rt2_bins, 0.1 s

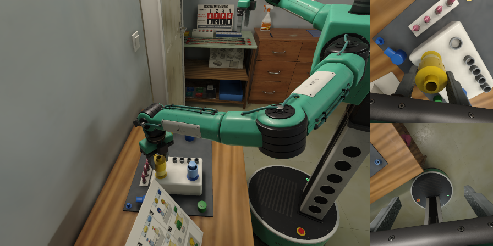R 495 -80 475, 0 0 -100, 0 -100 0, 110. L 553 622 156, 0 0 -100, -38 -93 0, 48. Base. Camera 197 1049 764, 39 -68 -62, -88 -48 -2

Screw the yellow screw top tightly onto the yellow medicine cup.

0 128 128 128 128 128 128 0 128 128 128 128 128 89 165 128 128 128
